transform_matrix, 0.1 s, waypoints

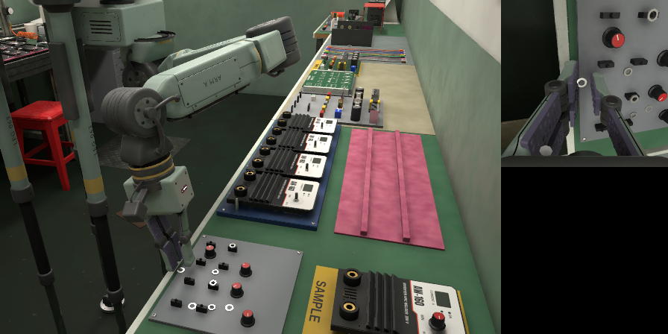R 481 -436 832, 20 0 -98, 98 -1 20, 14. Base. Camera 735 -927 1264, -24 86 -45, 96 26 0
matrix: 0.014 0.979 0.205 0.481 1.000 -0.014 -0.001 -0.436 0.001 0.205 -0.979 0.832; gripper: 0.014
base: 0.000 0.000 0.000

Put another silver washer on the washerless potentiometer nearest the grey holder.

matrix: 0.014 0.979 0.202 0.482 1.000 -0.014 0.000 -0.437 0.003 0.202 -0.979 0.823
